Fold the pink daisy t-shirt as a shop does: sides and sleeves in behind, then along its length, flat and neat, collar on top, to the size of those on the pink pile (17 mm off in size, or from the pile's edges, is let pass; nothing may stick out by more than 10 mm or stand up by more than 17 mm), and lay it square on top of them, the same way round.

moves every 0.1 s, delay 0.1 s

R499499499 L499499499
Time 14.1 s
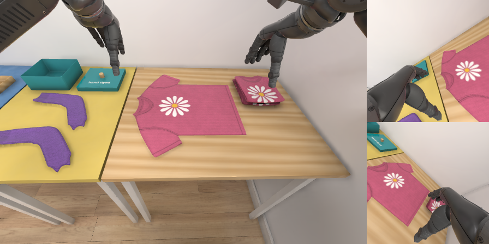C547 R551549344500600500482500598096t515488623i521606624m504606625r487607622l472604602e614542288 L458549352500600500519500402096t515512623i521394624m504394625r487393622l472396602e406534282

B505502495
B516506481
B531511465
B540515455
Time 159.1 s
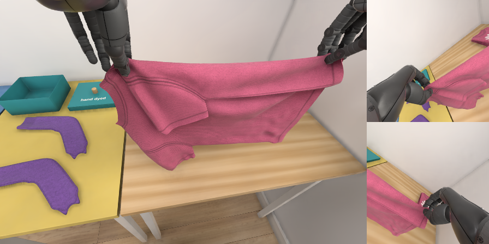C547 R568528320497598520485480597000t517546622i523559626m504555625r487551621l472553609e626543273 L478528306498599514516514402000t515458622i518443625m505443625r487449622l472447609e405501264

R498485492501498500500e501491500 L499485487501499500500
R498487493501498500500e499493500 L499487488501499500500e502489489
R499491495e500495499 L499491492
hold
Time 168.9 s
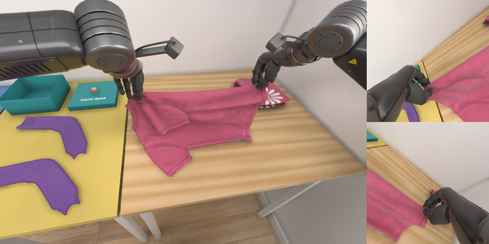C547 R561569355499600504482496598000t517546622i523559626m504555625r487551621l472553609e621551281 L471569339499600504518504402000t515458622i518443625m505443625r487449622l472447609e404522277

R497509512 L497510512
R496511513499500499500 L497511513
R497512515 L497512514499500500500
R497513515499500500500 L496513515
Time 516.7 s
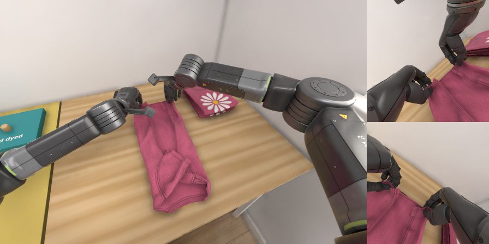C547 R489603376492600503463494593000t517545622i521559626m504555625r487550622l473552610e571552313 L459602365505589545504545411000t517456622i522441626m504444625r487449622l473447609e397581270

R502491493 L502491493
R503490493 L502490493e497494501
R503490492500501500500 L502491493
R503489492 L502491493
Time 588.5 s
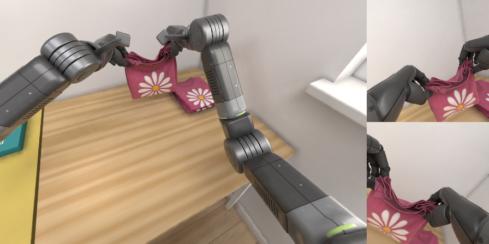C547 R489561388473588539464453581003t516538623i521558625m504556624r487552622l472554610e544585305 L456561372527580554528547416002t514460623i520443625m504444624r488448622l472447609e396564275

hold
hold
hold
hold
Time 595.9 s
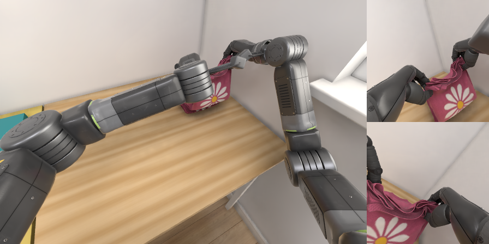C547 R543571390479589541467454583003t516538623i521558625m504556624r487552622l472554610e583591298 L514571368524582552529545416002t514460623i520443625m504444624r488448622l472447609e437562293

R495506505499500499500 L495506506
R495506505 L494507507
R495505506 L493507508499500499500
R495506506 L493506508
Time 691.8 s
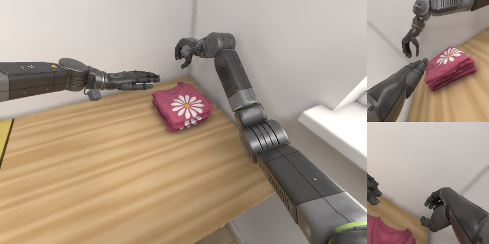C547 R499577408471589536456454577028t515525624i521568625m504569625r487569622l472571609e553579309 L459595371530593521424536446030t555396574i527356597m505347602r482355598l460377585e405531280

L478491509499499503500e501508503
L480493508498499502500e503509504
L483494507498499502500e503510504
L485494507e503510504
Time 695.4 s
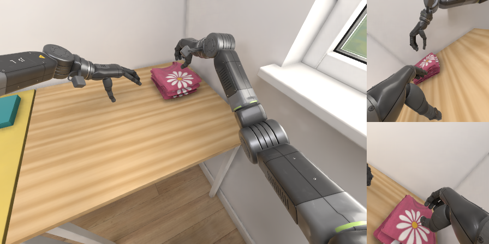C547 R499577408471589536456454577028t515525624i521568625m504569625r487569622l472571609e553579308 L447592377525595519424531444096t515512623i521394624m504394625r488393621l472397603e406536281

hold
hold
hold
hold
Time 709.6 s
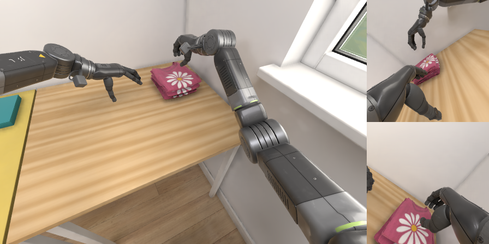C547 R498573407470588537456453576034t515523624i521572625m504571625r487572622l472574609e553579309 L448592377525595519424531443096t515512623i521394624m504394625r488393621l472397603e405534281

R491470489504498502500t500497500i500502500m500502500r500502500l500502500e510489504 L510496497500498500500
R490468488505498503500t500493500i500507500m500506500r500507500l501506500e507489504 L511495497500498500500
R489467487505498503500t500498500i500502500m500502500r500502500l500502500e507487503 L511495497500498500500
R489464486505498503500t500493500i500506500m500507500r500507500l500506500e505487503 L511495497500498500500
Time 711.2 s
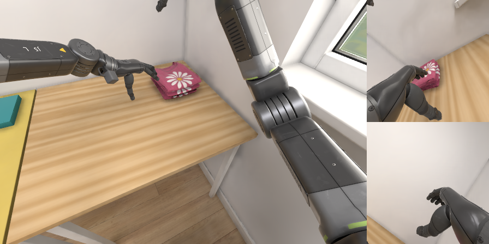C547 R479514384452567557459425553078t515500624i521593626m504593626r487594622l472595607e556558314 L467585374522595522433531433096t515512623i521394624m504394625r488393621l472397603e411521280

R490456474507498504500t500498500i500503500m500503500r500503500l500502499 L514495496500497500500
R490455473506497505500t500493500i500506500m500507500r500507500l500506497e498476500 L514494497500497500500
R491456472506498505500t500493499i500507499m500508500r500507500l500505497e501474499 L513493497501497500500
R493457473506498505500l500505497e501477498 L513494497501497500500
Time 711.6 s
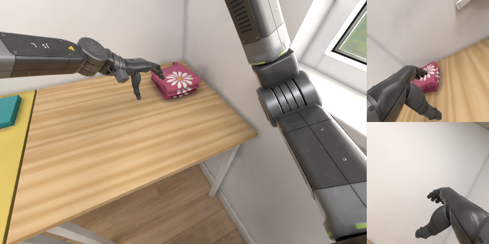C547 R474496374446558561463419544091t515494624i521600626m504600626r487600622l472600605e555548314 L472583373521595522435531431096t515512623i521394624m504394625r488393621l472397603e415518280

R493459472506498504500r500503500e495479498 L514494497500497500500
R493461472505497504500e499476497 L513495497
R493462473505498504500e501475496 L512495497500498500500
R495463474505498505500e499478496 L511494497500497500500
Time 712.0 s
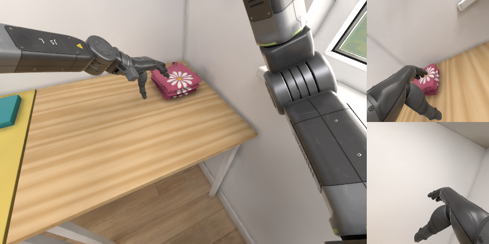C547 R471480364441550563466413537096t515488623i521604625m504606626r487607622l472605602e555538313 L477582372520595523437531428096t515512623i521394624m504394625r488393621l472397603e419514280

R495465474505498504500 L512495496
R495467475505498504500l500499501 L511495497500498500500
R496469477505499504500 L510495498500498500500
R496472478504499504500l500500501 L509496498
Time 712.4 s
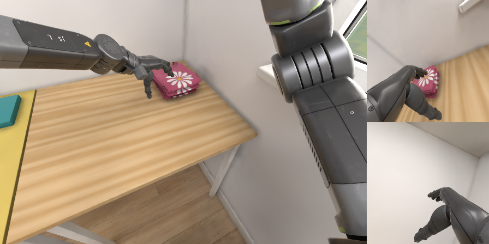C547 R469466355437542565471409531096t515488623i521604625m504606626r487607622l472605602e554530312 L482580372520595524440531426096t515512623i521394624m504394625r488393621l472397603e423511280

R496474479504499503500 L508497498500498500500
R497475481503498503500 L507496498
R498479484503499503500 L507496498
R499486489
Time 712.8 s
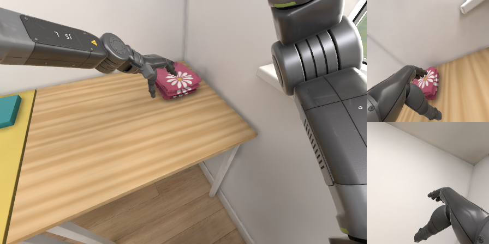C547 R467456347434536566474407525096t515488623i521604625m504606626r487607622l472603603e551525310 L485579371519595524442531425096t515512623i521394624m504394625r488393621l472397603e426509280

L502498498500499500500
L500499499
R500499499
hold
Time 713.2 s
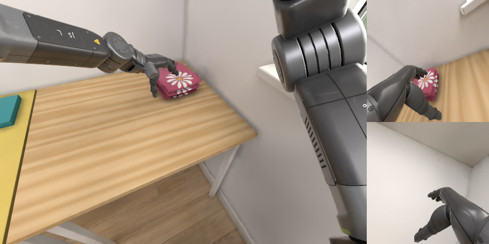C547 R467453345433534566476406524096t515488623i521604625m504606626r487607622l472603603e550524309 L486578371519595524442531424096t515512623i521394624m504394625r488393621l472397603e428508280

hold
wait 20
Re492504501
Re483512502
Re476516502
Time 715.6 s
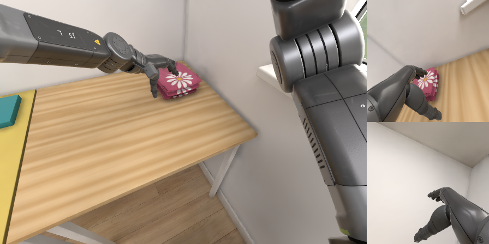C547 R467453345433534566476406524096t515488623i521604625m504606626r487607622l472603603e549524310 L486579371519595524442531424096t515512623i521394624m504394625r488393621l472397603e428508280

Re474516501
Re478511499
hold
hold
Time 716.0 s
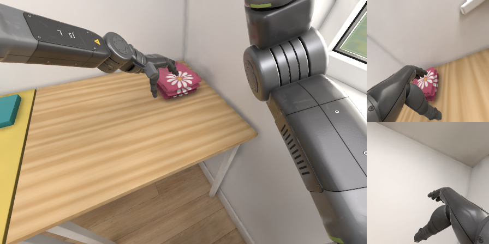C547 R467453345433534566476406524096t515488623i521604625m504606626r487607622l472603603e540530310 L486579371519595524442531424096t515512623i521394624m504394625r488393621l472397603e428508280

hold
hold
hold
hold
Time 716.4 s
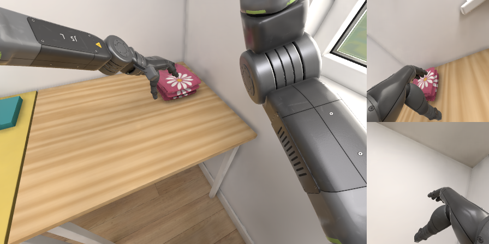C547 R467454346433534566476406524096t515488623i521604625m504606626r487607622l472603603e539530310 L486580372519595524442531424096t515512623i521394624m504394625r488393621l472397603e428509280

B502500500
B509499498
B521498496
B532496494
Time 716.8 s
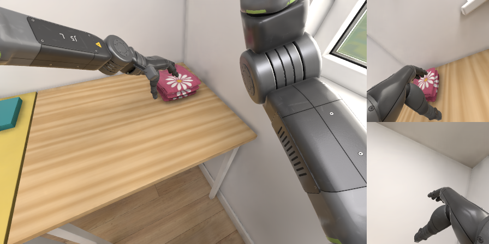C547 R467453345433534566476406523096t515488623i521604625m504606626r487607622l472603603e539531311 L486579372519595525442531425096t515512623i521394624m504394625r488393621l472397603e428509281

B542495492
B549494491
B554494490
B555493489
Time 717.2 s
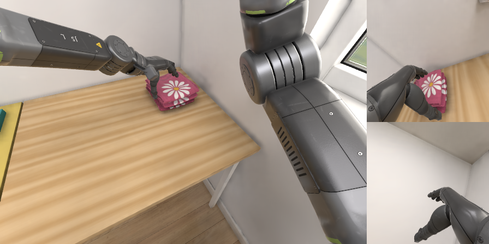C547 R467454346433534566476406524096t515488623i521604625m504606626r487607622l472603603e539531308 L486580372519595524442531424096t515512623i521394624m504394625r488393621l472397603e428509278

B554493489
B550494490
B544495492
B535496494
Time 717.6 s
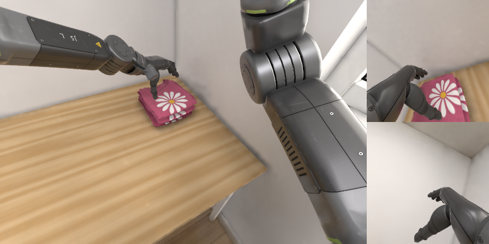C547 R467454345433534566476406524096t515488623i521604625m504606626r487607622l472603603e539530307 L486580371519595524442531424096t515512623i521394624m504394625r488393621l472397603e428509277

B524497496
B512499497
hold
hold
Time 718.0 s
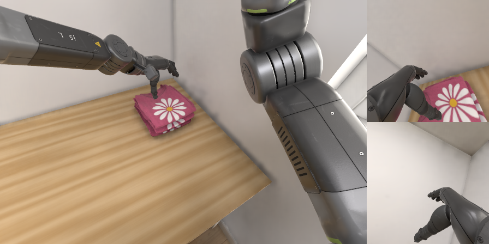C547 R467454345433534566476406524096t515488623i521604625m504606626r487607622l472603603e539530309 L486580371519595524442531424096t515512623i521394624m504394625r488393621l472397603e428508278

hold
hold
hold
hold
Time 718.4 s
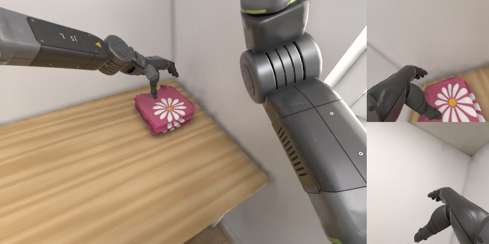C547 R467454346433534566476406524096t515488623i521604625m504606626r487607622l472603603e539530311 L486580372519595524442531424096t515512623i521394624m504394625r488393621l472397603e428509281

hold
hold
hold
hold
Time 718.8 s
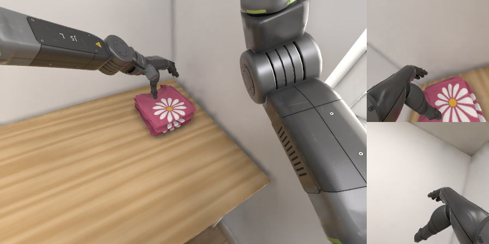C547 R467454345433534566476406524096t515488623i521604625m504606626r487607622l472603603e539530310 L486580372519595524442531424096t515512623i521394624m504394625r488393621l472397603e428509280

hold
hold
hold
hold
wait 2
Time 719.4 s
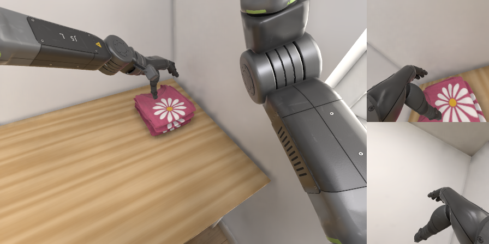C547 R467454345433534566476406524096t515488623i521604625m504606626r487607622l472603603e539530310 L486580372519595524442531424096t515512623i521394624m504394625r488393621l472397603e428509280

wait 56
Le496505502
Le493507502
Le491508502
Le493507502
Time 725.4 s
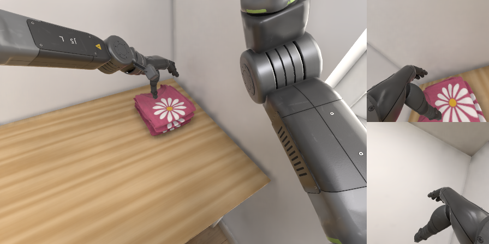C547 R467454345433534566476406524096t515488623i521604625m504606626r487607622l472603603e539530310 L486579372519595524442531424096t515512623i521394624m504394625r488393621l472397603e426510280

Le492508502
Le490511503
hold
Le491511503
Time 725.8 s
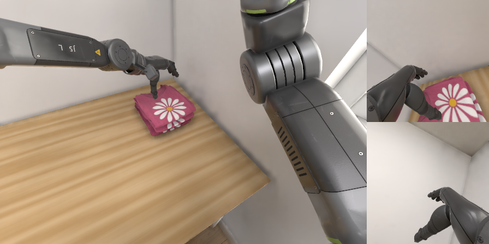C547 R467454345433534566476406524096t515488623i521604625m504606626r487607622l472603603e539530310 L486580372519595524442531424096t515512623i521394624m504394625r488393621l472397603e423512281

hold
hold
hold
hold
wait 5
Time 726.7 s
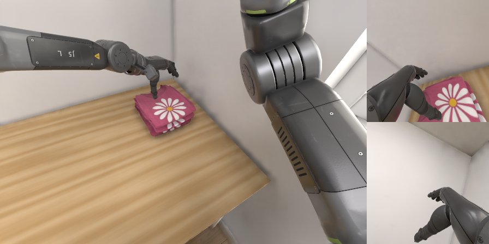C547 R467454345433534566476406524096t515488623i521604625m504606626r487607622l472603603e539530310 L486580372519595524442531424096t515512623i521394624m504394625r488393621l472397603e421515281

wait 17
L501498499
L504496499501501499500
L508493500502502497500
L512491500504502494500
L516488501506502493500e498506502
L518484502507502491500e501505503
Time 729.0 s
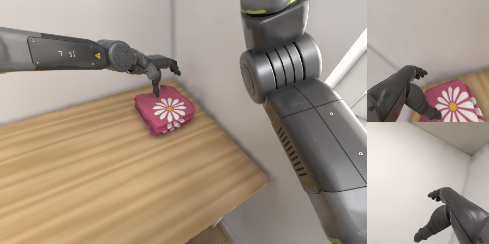C547 R467454345433534566476406524096t515488623i521604625m504606626r487607622l472603603e539530310 L489578372523594526442535426096t515512623i521394624m504394625r488393621l472397603e420516282

L519481504508501490500e502506504
L518479506509500490500
L516478508510498490500
L512478510510495490500e498510504
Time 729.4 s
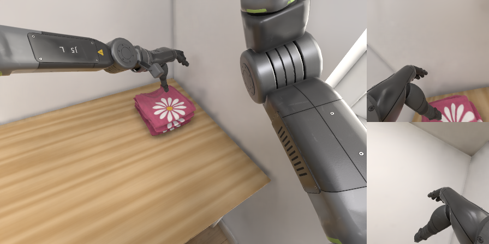C547 R467454345433534566476406524096t515488623i521604625m504606626r487607622l472603603e539530310 L496571374535587535446549432096t515512623i521394624m504394625r488393621l472397603e420517282

L508479512509492491500e500509504
L502482513508489493500e500509504
L498488513506488496500e500513505
L493494512503487498500e500511505
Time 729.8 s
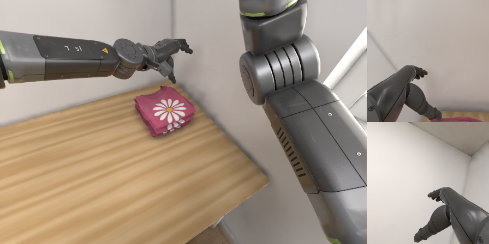C547 R467454346433534566476406524096t515488623i521604625m504606626r487607622l472603603e539531311 L499564380540577549459563434096t515512623i521394624m504394625r488393621l472397603e420521284

L490501510499486501500e499512504
L488505506496486503500e500510504
L488513501492487505500e500511504
L488518497490489507500e501510504
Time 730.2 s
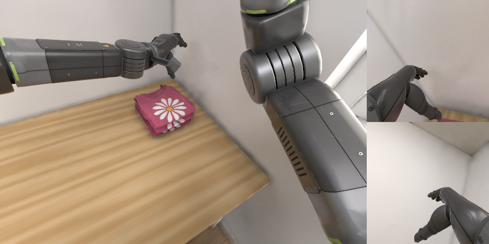C547 R467454345433534566476406524096t515488623i521604625m504606626r487607622l472603603e539530310 L496563384531577555472563428096t515512623i521394624m504394625r488393621l472397603e420524285

L490521493488492508500e501508503
L492522488487495508500e501505502
L495521485486497507500e502506503
L497519483486499507500e502506503
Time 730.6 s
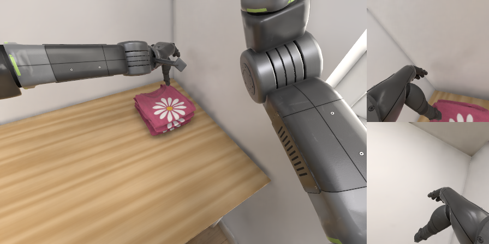C547 R467453345433534566476406524096t515488623i521604625m504606626r487607622l472603603e539530310 L491571382517587546476549416096t515512623i521394624m504394625r488393621l472397603e420527286

L499518483487501506500e502506503
L500514485490502505500e501505502
L501510487492502504500e501503501
L501506490494501502500e502503502
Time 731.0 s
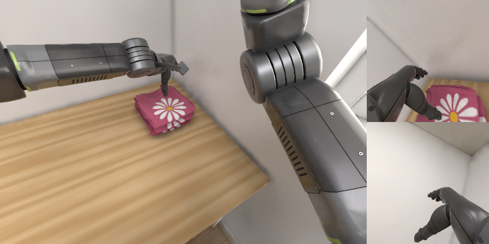C547 R467454345433534566476406524096t515488623i521604625m504606626r487607622l472603603e539530310 L490579375510595530473531409096t515512623i521394624m504394625r488393621l472397603e420529287

hold
hold
L500498499
hold
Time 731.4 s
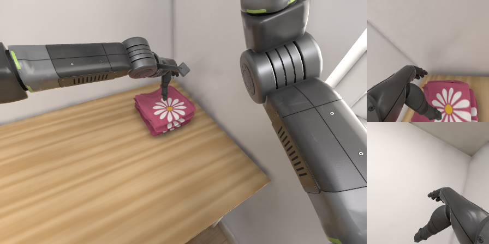C547 R467454345433534566476406524096t515488623i521604625m504606626r487607622l472603603e539530310 L490581373508597525471526408096t515512623i521394624m504394625r488393621l472397603e420529287

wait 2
L501499500500500501500t500498501i500503501m500503500r500503500l500501501
L503499502500499501500t500495502i500502501l500502501
L505500503i500504501m500501500r500505500l500503501
L506500503499498500500t500490502i500504501r500506500l500503502
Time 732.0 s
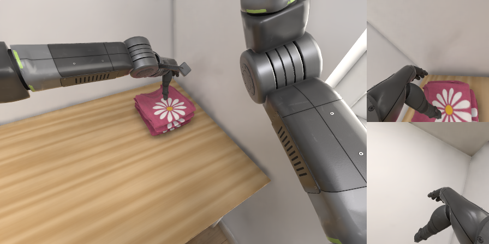C547 R467454345433534566476406524096t515488623i521604625m504606626r487607622l472603603e539530310 L491581373507597525472526408096t515509624i521396625m504396625r488396622l472398604e420529287

L506500504499498500500t500497500i500501500m500503500r500502500l500498499
L507499504499498500500t500496500i500499499m500505500r500505500l500501501
L507500505500498500500m500505500l500501500
L508500505500497500500t499496499i500500498m500505500r500505500l500504502
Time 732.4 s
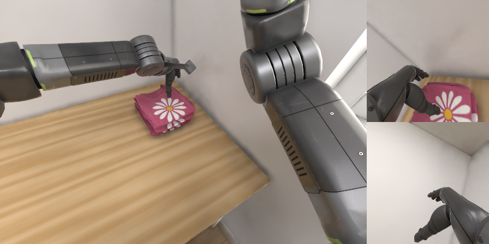C547 R467454345433534566476406524096t515488623i521604625m504606626r487607622l472603603e539530310 L493581375507597523474524407086t516503625i521404627m504400625r488402621l472399604e424530288

L507500506500497500500t499496500i501503498m500505500r500504500l500504502
L508500506499497501500t500496500i501505498m500505500r500505500l500505502
L508500506499497501500t500497500i500502499m500505500r500504500
L509500505499497500500t500496500i500505500m500505500r500505500l500504501
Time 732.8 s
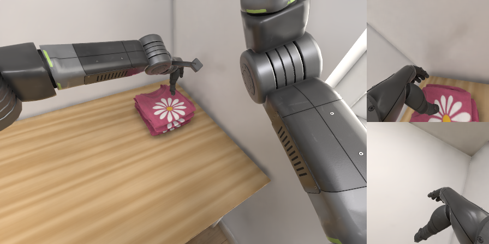C547 R467454345433534566476406524096t515488623i521604625m504606626r487607622l472603603e539530310 L496582378505597523477523405076t515498625i521408625m504406625r488408621l472406608e429531290

L508499506500497500500t500496500i500505500m500505500r500504500l500503501
L508500506500497500500t500495500i500506500m500505500r500505500l500505501
L508500506499497500500t500496500i500504500m500505500r500504500
L508500505499497500500t500496500i500505500m500505500r500505500l500505500
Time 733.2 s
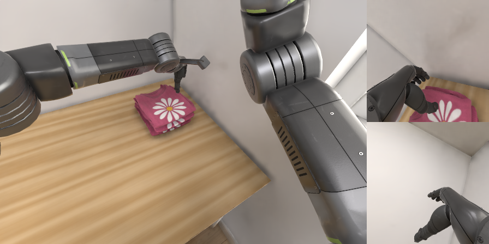C547 R467454345433534566476406524096t515488623i521604625m504606626r487607622l472603603e539530310 L499582380504597522481523405066t515494624i521413625m504411625r488413621l472411609e435532291

L507499505t500496500m500505500l500503500e514509504
L506499505500498501500m500501500r500505500l500505500e512510502
L506499504500498501500t500490500i500506500m500502500l500503500e512512503
L505500503500498500500t500497500i500505500m500505500r500504500l500505500e511510503
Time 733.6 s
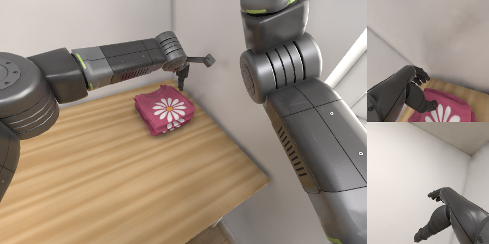C547 R467454345433534566476406524096t515488623i521604625m504606626r487607622l472603603e539530310 L502583383503598521484521404056t515489624i521418625m504416625r488419621l472418609e440535292

L505500503500498500500t500496500i500505500r500504500e510510502
L503499503i500502500m500505500e509508502
L502499501500499500500t500496500i500502500m499500500e506506501
Lt501489498i500505499m500502499
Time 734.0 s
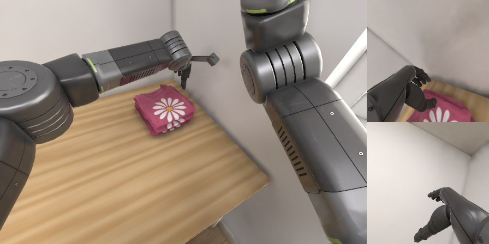C547 R467454345433534566476406524096t515488623i521604625m504606626r487607622l472603603e539530310 L503583385502598521486521403045t515483624i521424625m504422625r488423621l472421609e443538293

Lt500498500i500501500m500501500
Lt500503500i500498500m500502500
hold
L500499498500501500500
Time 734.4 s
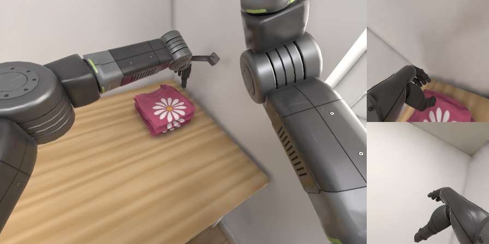C547 R467454345433534566476406524096t515488623i521604625m504606626r487607622l472603603e539530310 L504583385503598521486521403042t515481624i521425625m504423625r488423621l472421609e444538293

L499500497500504500500
L499501496501507500500e490510501
L498502496501509499500e487512501
L497502496501510499500e485513500
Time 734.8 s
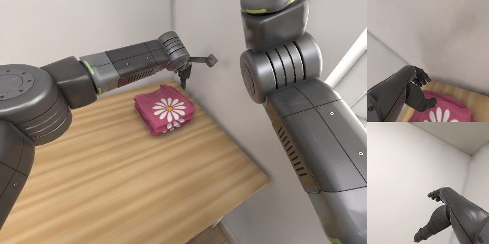C547 R467454345433534566476406524096t515488623i521604625m504606626r487607622l472603603e539530310 L504584384504598521481521404044t515482624i521423625m504424625r488423621l472421609e442539293

L497502495502511499500
L497503494502512499500
L498502494502513499500
L497503495501514499500
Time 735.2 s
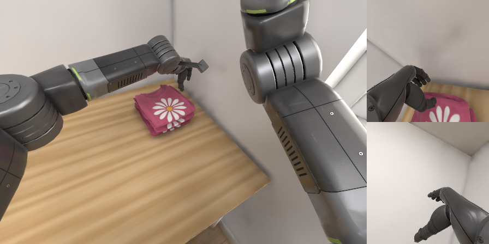C547 R467454345433534566476406524096t515488623i521604625m504606626r487607622l472603603e539530310 L503585383508597522467524409044t515482624i521423625m504424625r488423621l472421609e436543293

L498504494501514499500
L497504494502515498500
L497504494502515498500
L497503494502515499500
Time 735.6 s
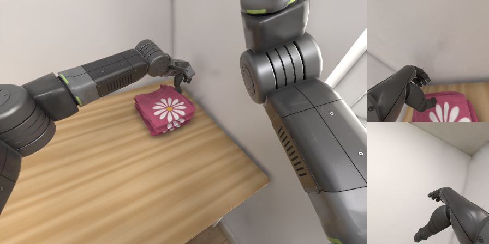C547 R467454345433534566476406524096t515488623i521604625m504606626r487607622l472603603e539530310 L502587381514597522450526417044t515482624i521423625m504424625r488423621l472421609e430547293

L498503494502514499500
L498503494502514499500
L498504495501513499500
L498503496501512499500
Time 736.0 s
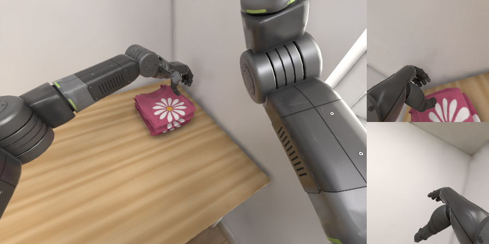C547 R467454345433534566476406524096t515488623i521604625m504606626r487607622l472603603e539530310 L502588379520596521436529429044t515482624i521423625m504424625r488423621l472421609e427552292

L498503496501511499500
L498502495501509499500
L499501496501508500500
L499500497501506500500
